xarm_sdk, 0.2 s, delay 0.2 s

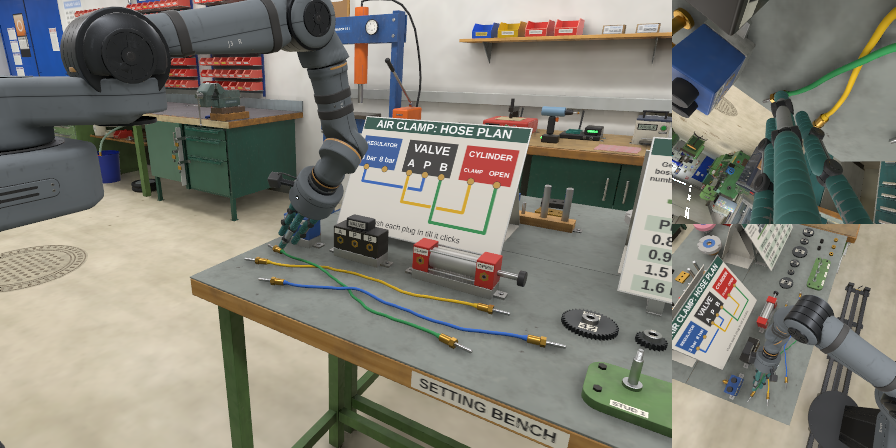R 581 -20 901, 13 62 -78, -16 -76 -63, 26. Camera -158 -671 1283, 77 54 -34, 57 -82 0
arm.set_servo_cartesian([580.5, -19.7, 901.3, -140.9, -0.3, -11.8])
arm.set_gripper_position(172)

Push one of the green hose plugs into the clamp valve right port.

arm.set_servo_cartesian([586.0, 1.4, 874.2, -141.0, -0.6, -12.1])
